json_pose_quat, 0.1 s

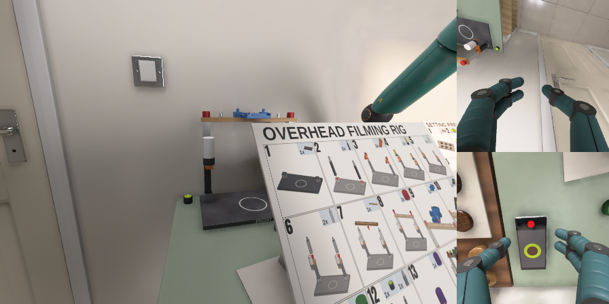R 205 -740 53, -1 0 -100, 54 84 -1, 70, tips 0 -44 146, 12 43 147, -12 43 147. L 576 -2 532, 38 -18 -91, 42 91 0, 28, tips 0 23 145, 12 -22 147, -12 -22 147. Base. Head -46 11. Camera 170 -67 268, 69 -71 -18, -72 -70 0
{"right": {"position": [0.205, -0.740, 0.053], "rotation": [0.007, -0.283, -0.959, 0.002], "gripper": 0.070, "thumb": [0.000, -0.044, 0.146], "index": [0.012, 0.043, 0.147], "middle": [-0.012, 0.043, 0.147]}, "left": {"position": [0.576, -0.002, 0.532], "rotation": [0.211, 0.211, 0.953, -0.048], "gripper": 0.028, "thumb": [0.000, 0.023, 0.145], "index": [0.012, -0.022, 0.147], "middle": [-0.012, -0.022, 0.147]}, "base": [0.000, 0.000, 0.000], "head": [-0.800, 0.184]}

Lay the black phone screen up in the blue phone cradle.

{"right": {"position": [0.202, -0.743, 0.043], "gripper": 0.071, "thumb": [0.000, -0.045, 0.146]}, "head": [-0.798, 0.185]}
